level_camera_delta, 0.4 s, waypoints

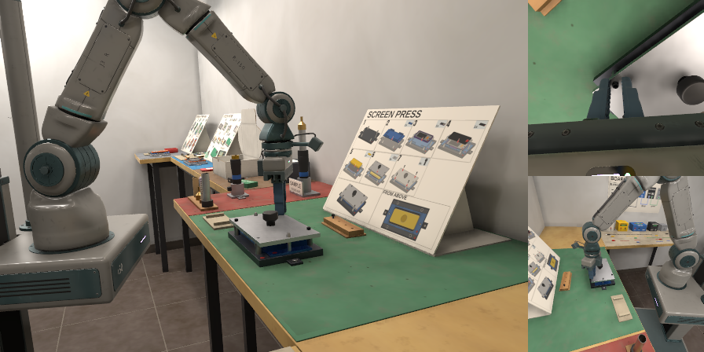R 25 224 937, 0 100 0, -22 0 -98, 14. Base. Camera 283, -1 16 99, 100 6 0

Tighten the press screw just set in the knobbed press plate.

R500500499500559500486 B500500500
